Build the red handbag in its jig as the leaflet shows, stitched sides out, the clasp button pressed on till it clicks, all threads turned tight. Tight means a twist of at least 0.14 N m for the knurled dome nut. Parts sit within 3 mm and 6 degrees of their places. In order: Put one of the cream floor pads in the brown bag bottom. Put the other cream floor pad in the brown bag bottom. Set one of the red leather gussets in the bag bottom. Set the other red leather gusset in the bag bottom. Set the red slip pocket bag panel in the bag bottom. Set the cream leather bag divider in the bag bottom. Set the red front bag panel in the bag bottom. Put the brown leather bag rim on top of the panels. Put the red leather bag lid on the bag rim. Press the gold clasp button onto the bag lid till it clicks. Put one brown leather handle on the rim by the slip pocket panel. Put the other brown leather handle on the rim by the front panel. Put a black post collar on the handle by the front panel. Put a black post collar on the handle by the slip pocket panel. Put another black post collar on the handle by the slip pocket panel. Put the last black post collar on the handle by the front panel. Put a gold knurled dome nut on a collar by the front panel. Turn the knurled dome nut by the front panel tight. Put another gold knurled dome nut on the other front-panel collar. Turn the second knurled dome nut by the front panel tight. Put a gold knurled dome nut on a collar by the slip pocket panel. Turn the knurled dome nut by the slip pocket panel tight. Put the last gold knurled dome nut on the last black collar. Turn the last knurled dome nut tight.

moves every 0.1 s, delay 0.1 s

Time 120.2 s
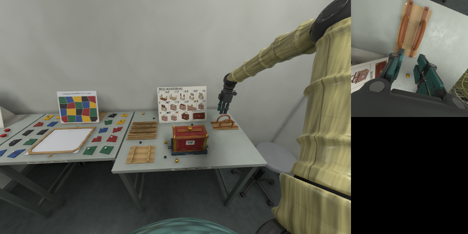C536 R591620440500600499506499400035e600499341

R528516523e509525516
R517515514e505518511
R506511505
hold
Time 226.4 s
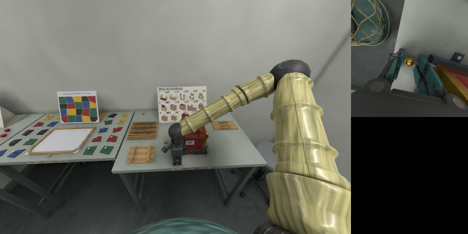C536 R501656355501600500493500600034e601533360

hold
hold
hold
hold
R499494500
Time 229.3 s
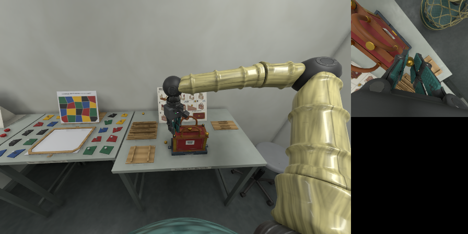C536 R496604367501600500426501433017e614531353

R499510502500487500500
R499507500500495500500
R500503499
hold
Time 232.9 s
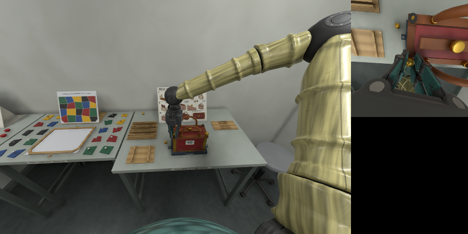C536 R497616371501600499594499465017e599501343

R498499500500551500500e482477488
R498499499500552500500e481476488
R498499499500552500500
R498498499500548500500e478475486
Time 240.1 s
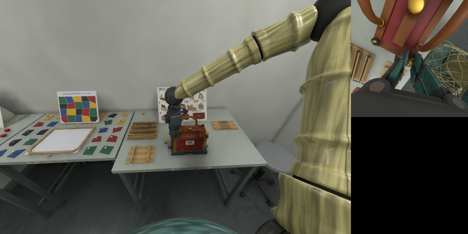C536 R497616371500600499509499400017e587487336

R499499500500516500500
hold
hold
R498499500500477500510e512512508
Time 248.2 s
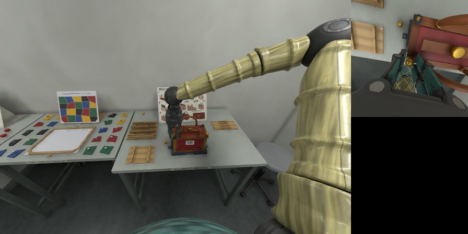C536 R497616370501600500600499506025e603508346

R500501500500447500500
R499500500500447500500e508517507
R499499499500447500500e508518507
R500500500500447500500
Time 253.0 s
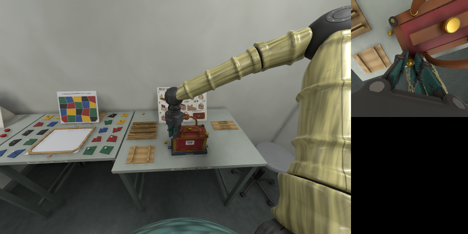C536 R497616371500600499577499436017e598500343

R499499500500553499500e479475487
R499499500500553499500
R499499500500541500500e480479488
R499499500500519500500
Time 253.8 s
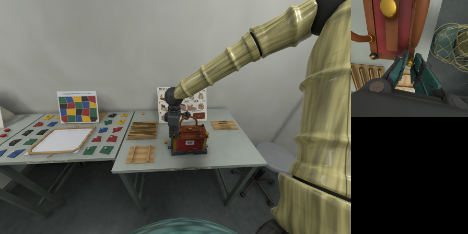C536 R497616370501600499489500401017e587487335

R499499500500454500507e522523513
R500499500500447500500e524527515
R500500499500447500500e522527514
R500501499500447500500
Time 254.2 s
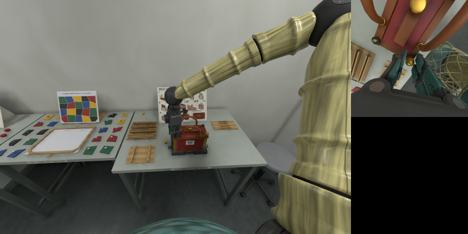C536 R497616371501600500541499409024e594495340

R500501499500447500500e516524511
R500500500500447500500e516524511
R500500500500447500500e514523510
R500500500500447500500
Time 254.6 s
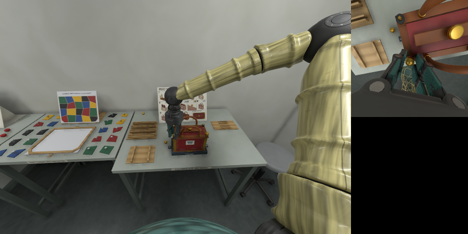C536 R497616370501600500597499476024e603507346

R499500500500447500500e510520508
R499500499500447500500
R500501500500447500500e509519508
R500500500500447500500
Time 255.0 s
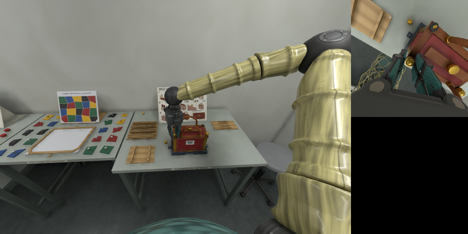C536 R497616370501600500590499544024e606513348

R500500500500447500500e507517506
R499500499500447500500e507518506
R500500499500447500500
R500500500500446500500e505514504
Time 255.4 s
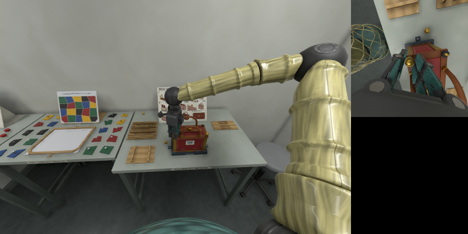C536 R497616370501600500530500595024e609521351

R499500500500447500500
R499500500500448500500e505515505
R500500500500449500500
R500501499500449500500e505513504
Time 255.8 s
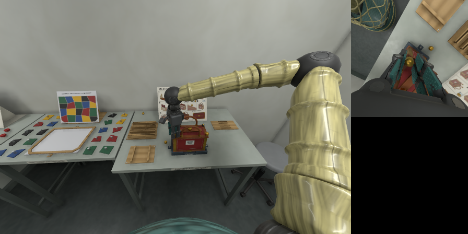C536 R497616371501600500452501588024e611527353

R500500499500449500500
R500500500500450500500e504512503
R499500500500450500500
R499500500500449500500e503512503
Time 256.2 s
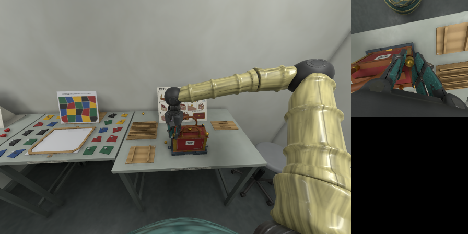C536 R497616370501600500405501530024e613532354

R500499500500449500500
R500500500500450500500e504510502
R500500500500450500500
R499500499500461500500e503508502
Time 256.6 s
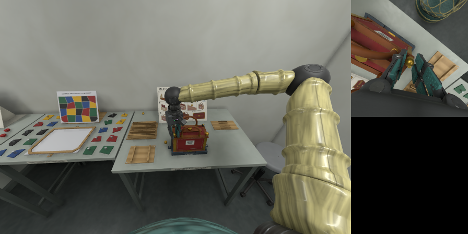C536 R497616371501600500415501448024e614537355

R499500499500481500500
hold
hold
R500499500500522500476
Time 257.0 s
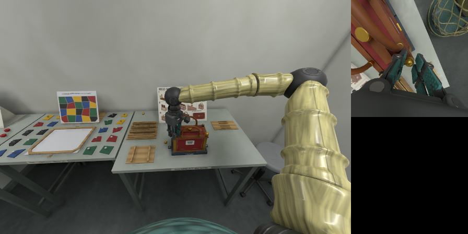C536 R497616370501600500432501427024e614538356

R500499500500543500500e499493498
R499500500500551500500
R499500500500552500500e498490498
R499500500500552500500
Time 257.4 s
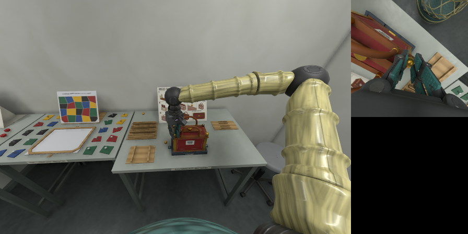C536 R497616371501600500405501470017e614536355

R499500500500552500500e498490497
R500500499500551500500
R500499499500551500500e497490497
R499499499500552500500
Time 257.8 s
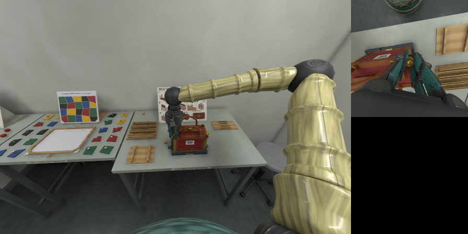C536 R497616371501600500411501546017e613531354

R499499500500552500500e496488497
R499499500500551500500
R499499500500551500500e495488496
R499499500500552500500
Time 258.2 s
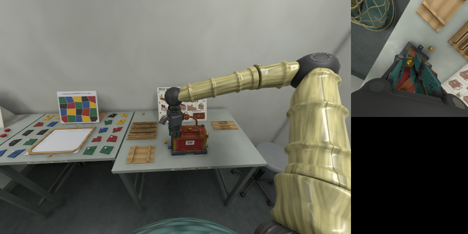C536 R497616371501600500469500595017e611526352

R499499499500552500500e495487496
R499499499500552500500
R499499500500551500500e493486496
R499499499500551500500
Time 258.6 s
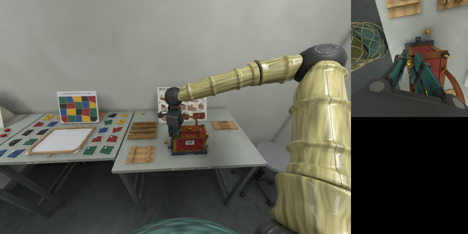C536 R497616370501600500545500589017e609519350

R499499499500552500500e493484494
R499499500500552500500
R499499500500551500500e491483494
R499499500500551500500
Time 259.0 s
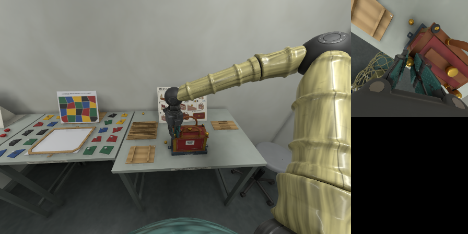C536 R497616371501600500598499522017e604511347

R499499500500552500500e490481492
R499499499500552500500
R499499499500552500500e487480491
R499499499500552500500
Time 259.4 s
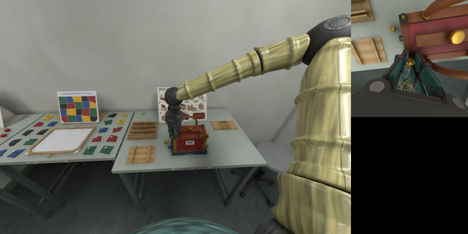C536 R497616370501600500590499456017e600504344

R499499500500549500500e485479490
R499499500500531500500
R499499500500512500500
hold
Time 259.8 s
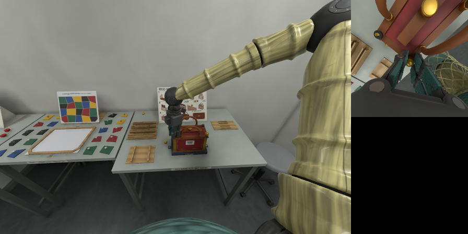C536 R497616371501600500546499411017e595496341

hold
R499499500500501500517
hold
hold
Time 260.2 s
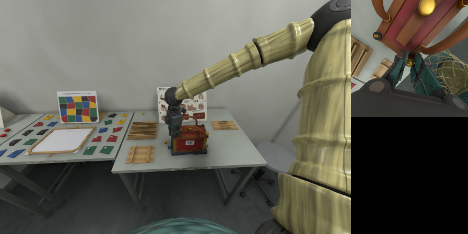C536 R497616371501600500544499410024e595496341

hold
R500498499
R500492499
R499484500500499500500
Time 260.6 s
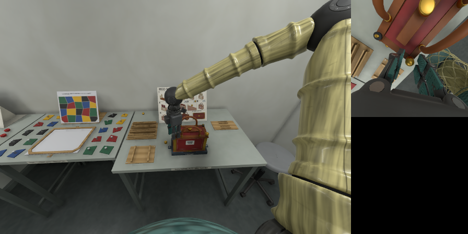C536 R497616370501600500544499410035e595496340

R498482502500497500500e506499496
R496484505500493500500
R490487515500487500500
R483488523500483500500e490509512
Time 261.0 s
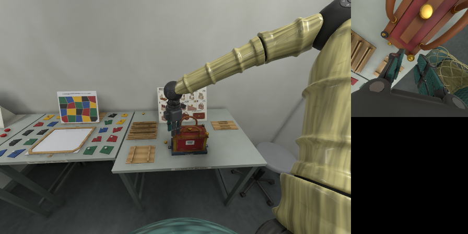C536 R496608372501600500551500414035e596495339

R483493523500485500500e489510514
R486498519500489500500e489508512
R487501518500489500500e488509513
R485505520500487500500e487512515
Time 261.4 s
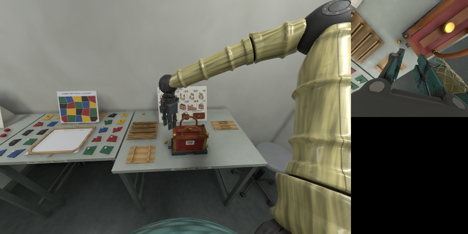C536 R489606382501600499568499426035e591500345

R484517522500481500500e485518520
R484530522501475500500e484525524
R490542515501474500500e488529524
R496550506500475500500e492530522
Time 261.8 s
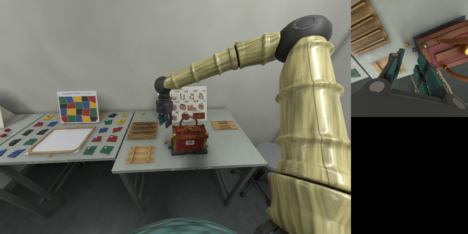C536 R483613390501600499584499447035e586506352

R499553501500476501500e494530519
R499552499501477501500e495531518
R500547499501480500500e495527515
R501539499501483500500e495522512
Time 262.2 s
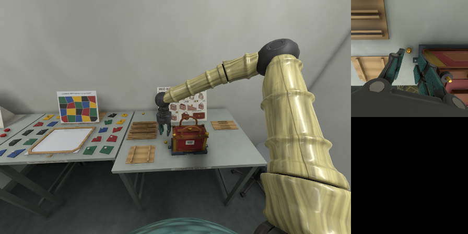C536 R482637392501600499599499484035e582523363

R500526499501488501500
R500514499500494501500
R500506500500498500500
hold
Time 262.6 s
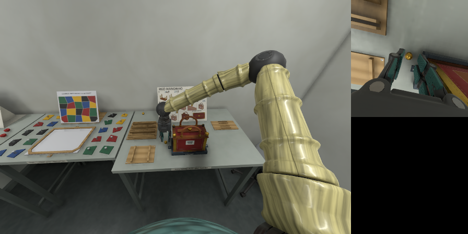C536 R482647392501600499600499499035e580527365

hold
hold
R499505499
R498511500
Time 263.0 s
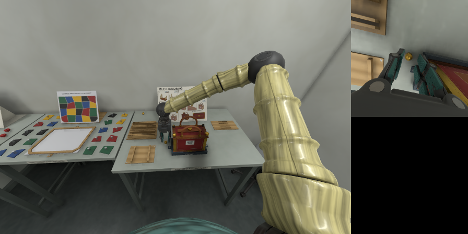C536 R482648392501600500600499499035e580527366

R498515500
R499515500e499508504
R500511500
R500507500
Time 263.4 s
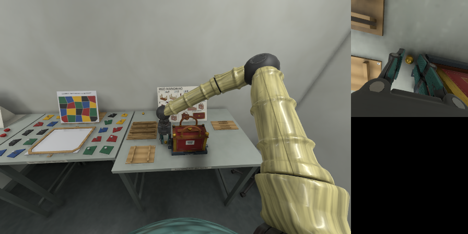C536 R481654392501600500600499499035e578530367

hold
hold
hold
hold
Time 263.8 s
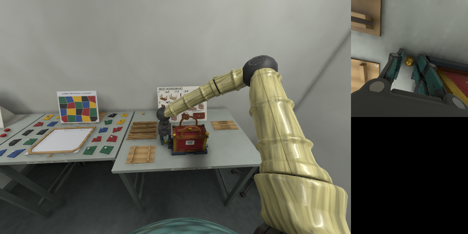C536 R481655392501600500600499499035e578531368

R500500500500500500466
hold
hold
hold
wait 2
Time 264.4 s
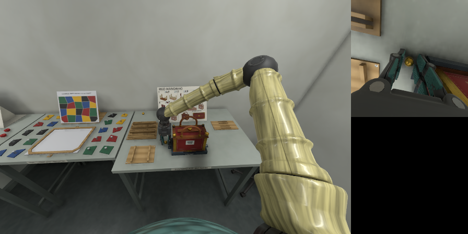C536 R481655392501600500600499499018e578531368

hold
hold
R499498499
R499489499
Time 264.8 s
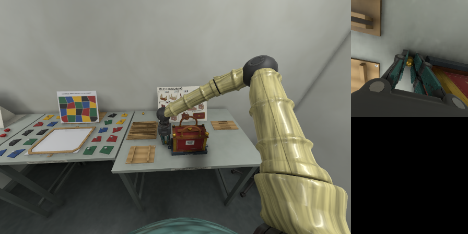C536 R481655392501600500600499499018e578531367

R500478500
R500464500500498500500e512485491
R500453500500495500500e516482488
R501447500500490500500e517480486
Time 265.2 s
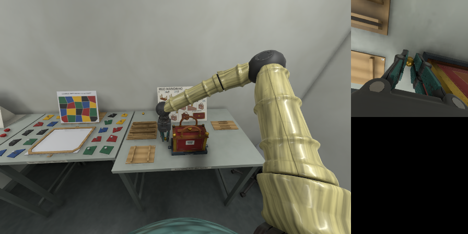C536 R481644392501600500600499501018e581526365

R501445500500483500500e517482486
R503447499499473500500e518488488
R504452500499463499500e518494491
R505463500500457500500e518501494
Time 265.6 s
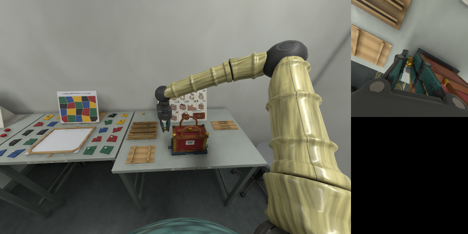C536 R483618392500600500591500541018e590519358

R505474500500454500500e515507498
R505484500500452500500e513510500
R505491500499452499500e510512502
R505495500500453499500e509514503
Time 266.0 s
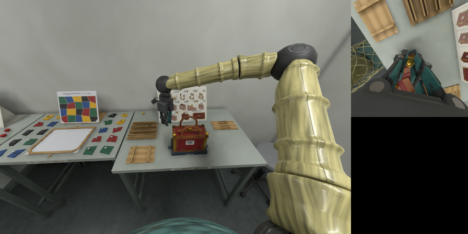C536 R485610392500600499551500586018e595521358

R505496500500453500500e509513503
R505497499500452500500e509513502
R505497500500452500500e509513502
R505498500500453500500e508513502
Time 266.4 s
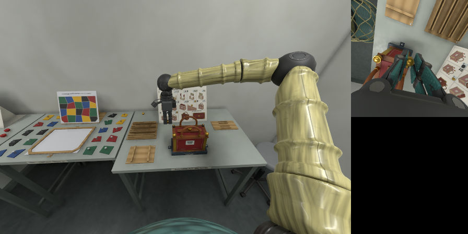C536 R487608392501600499481501598018e600526359

R504497500500453500500e507511502
R505497499500453500500e507511501
R505497499500453500500e507511501
R505497500500452500500e507511501
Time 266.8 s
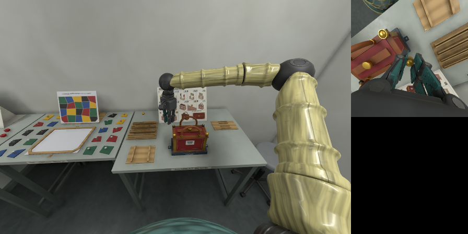C536 R490607392501600500416501555018e604533359

R505497500500452500500e506510501
R505498499499453500500e506510501
R505498499500453500500e506509500
R504498500500453500500e506509500
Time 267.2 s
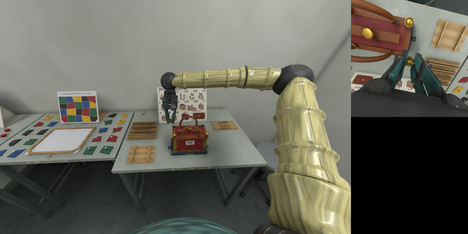C536 R492606392501600500401501486018e607537359

R505499500500453500500e506509500
R504499500500457500500e506509500
R504501499500464500500e505508500
R502503499500476500500e503507501
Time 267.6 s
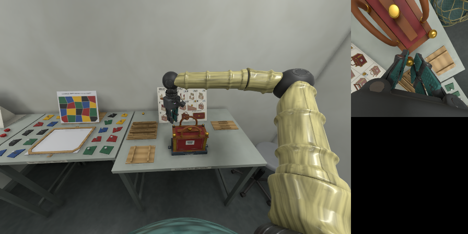C536 R494605392501600500425501434018e609540359

R501503500500487500500
R500502500
R500501500500499500500
hold
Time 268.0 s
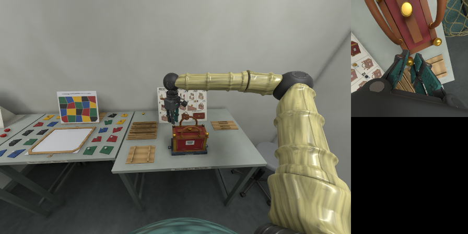C536 R494607392501600500438501422018e610543360

hold
R501508502
R503515504
R503516503
R501513502
